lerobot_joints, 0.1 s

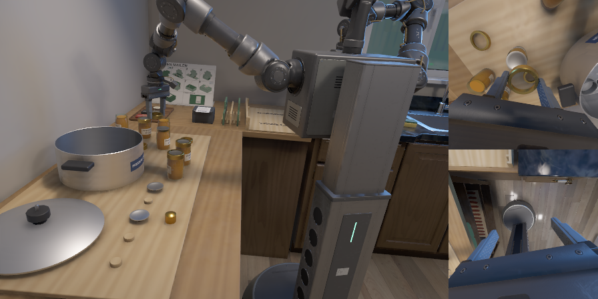R joints 139 28 -97 131 -71 43 -161, 353 -160 336, 0 0 -100, 0 -100 0, 110. L joints -8 126 -29 105 -45 26 151, 324 648 165, 0 0 -100, -68 74 0, 58. Torso joints 748. Base. Camera -896 619 508, 91 -20 -37, -19 -98 7
{"right_j1.pos": 139.4, "right_j2.pos": 27.7, "right_j3.pos": -97.1, "right_j4.pos": 131.4, "right_j5.pos": -70.6, "right_j6.pos": 42.9, "right_j7.pos": -161.4, "right_grip.pos": 100, "left_j1.pos": -7.9, "left_j2.pos": 126.1, "left_j3.pos": -28.9, "left_j4.pos": 105.0, "left_j5.pos": -44.7, "left_j6.pos": 25.8, "left_j7.pos": 151.2, "left_grip.pos": 53, "t1.pos": 748.0, "forward.pos": 0.0, "left.pos": 0.0, "turn_left.pos": 0.0}

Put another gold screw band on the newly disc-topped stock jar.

{"right_j1.pos": 139.4, "right_j2.pos": 27.7, "right_j3.pos": -97.0, "right_j4.pos": 131.5, "right_j5.pos": -70.5, "right_j6.pos": 43.0, "right_j7.pos": -161.2, "right_grip.pos": 100, "left_j1.pos": -10.1, "left_j2.pos": 124.2, "left_j3.pos": -24.9, "left_j4.pos": 105.6, "left_j5.pos": -45.8, "left_j6.pos": 23.7, "left_j7.pos": 160.1, "left_grip.pos": 41, "t1.pos": 748.1, "forward.pos": 0.0, "left.pos": 0.0, "turn_left.pos": 0.0}
